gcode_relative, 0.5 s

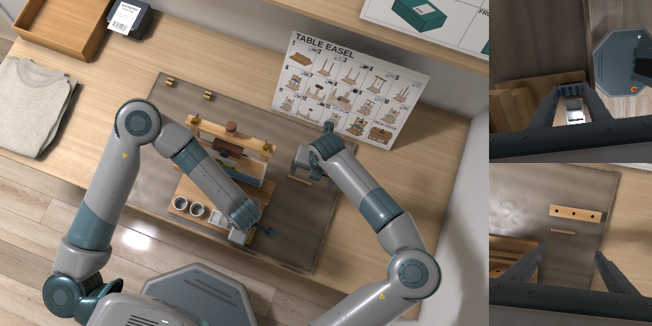R 624 -167 156, 0 0 -100, 7 -100 0, 101. L 416 -53 70, 2 -2 -100, -100 -7 -1, 49. Camera 235 -135 1455, 25 12 -96, 43 -90 0

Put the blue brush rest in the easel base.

T2 G91 G1 X-0.3 Y1.6 Z-6.6 A-4.1 B-3.0 C0.1 S38.9
